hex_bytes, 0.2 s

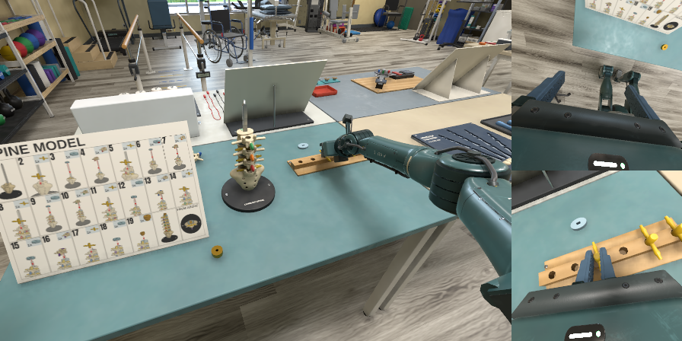R 254 475 719, -14 64 75, 98 0 19, 12. L -387 146 136, 0 100 0, 95 0 31, 110. Base. Head -18 38. Camera 526, 0 62 79, 100 0 0

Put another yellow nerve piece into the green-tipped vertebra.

85A8017B5800800800FFF800800800800800800000800800800800800
